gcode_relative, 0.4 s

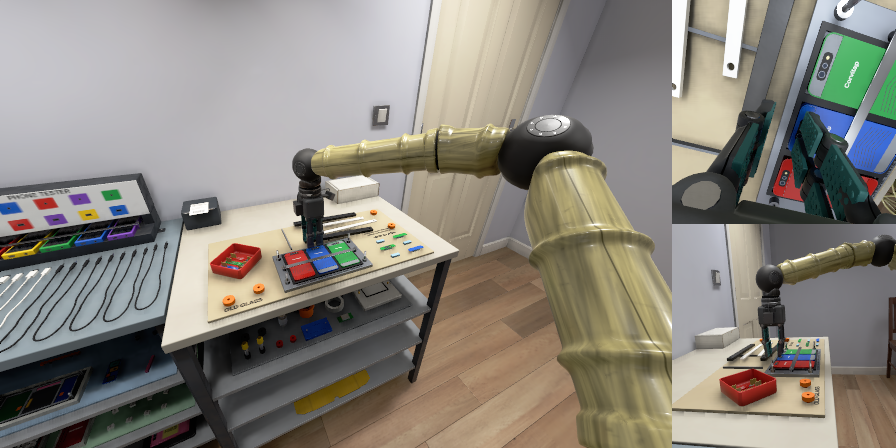R 792 35 53, 0 0 -100, -94 -35 0, 29. Camera 141 -5 473, 87 -4 -50, -5 -100 0

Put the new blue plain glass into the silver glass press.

G91 G1 X-3.4 Y-52.8 Z23.5 A-0.1 B0.0 C-29.0 S25.4
